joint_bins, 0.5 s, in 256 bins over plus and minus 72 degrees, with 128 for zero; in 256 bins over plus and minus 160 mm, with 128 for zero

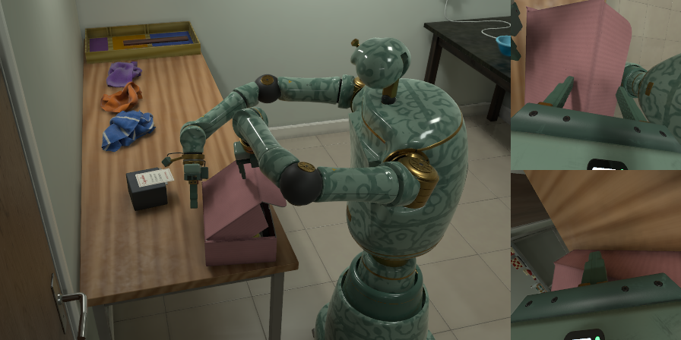R joints 103 13 -117 54 -52 62 4, 630 -20 86, 1 59 -81, -2 -81 -59, 0. L joints 115 24 -95 101 -89 87 -40, 436 5 218, -14 -31 -94, -99 0 15, 78. Torso joints 279. Base. Camera 530 1281 1083, -5 -83 -56, -100 6 1

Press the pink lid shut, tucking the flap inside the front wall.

130 131 127 139 127 122 135 0 130 131 118 155 88 107 166 182 128 128 128 128
